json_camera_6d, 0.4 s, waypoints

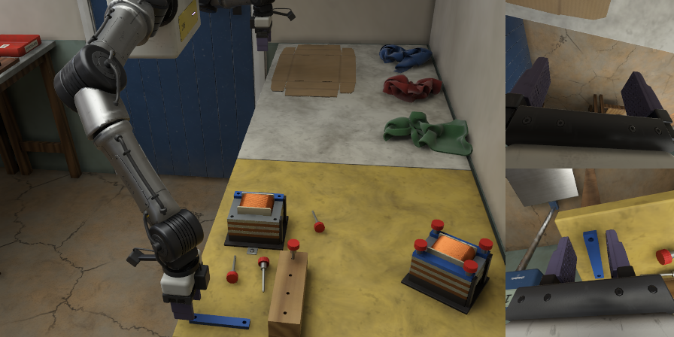R -127 263 989, 4 84 54, 16 -54 83, 40. L 42 -460 1859, 4 84 54, -13 54 -83, 94. Base. Camera 793, -4 -84 -54
{"right": {"position": [-0.127, 0.263, 0.989], "rotation": [-0.986, -0.050, 0.159, 0.161, -0.538, 0.827], "gripper": 0.040}, "left": {"position": [0.042, -0.460, 1.859], "rotation": [0.990, 0.036, -0.134, -0.132, 0.538, -0.832], "gripper": 0.094}, "base": [0.000, 0.000, 0.000]}

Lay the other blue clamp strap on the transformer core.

{"right": {"position": [-0.126, 0.291, 1.006], "rotation": [-0.986, -0.050, 0.159, 0.161, -0.538, 0.828], "gripper": 0.040}, "left": {"position": [0.042, -0.460, 1.859], "rotation": [0.990, 0.036, -0.134, -0.132, 0.538, -0.833], "gripper": 0.094}, "base": [0.000, 0.000, 0.000]}
